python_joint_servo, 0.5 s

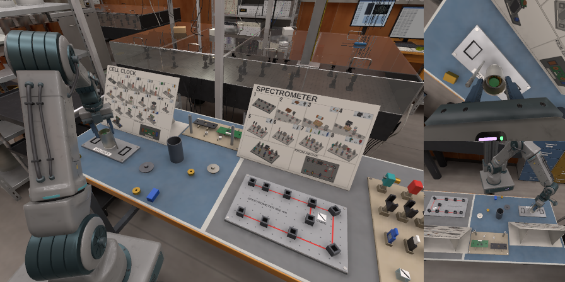R joints -18 31 15 95 -9 56 -1, 526 258 84, 0 0 -100, 61 -79 0, 49. Torso joints 494. Base. Camera -78 -333 595, 77 16 -62, 19 -98 -1
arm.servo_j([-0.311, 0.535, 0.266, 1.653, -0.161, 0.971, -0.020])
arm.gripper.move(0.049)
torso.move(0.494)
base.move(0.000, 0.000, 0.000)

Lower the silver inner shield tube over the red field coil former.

arm.servo_j([-0.312, 0.541, 0.265, 1.653, -0.163, 0.965, -0.019])
arm.gripper.move(0.064)
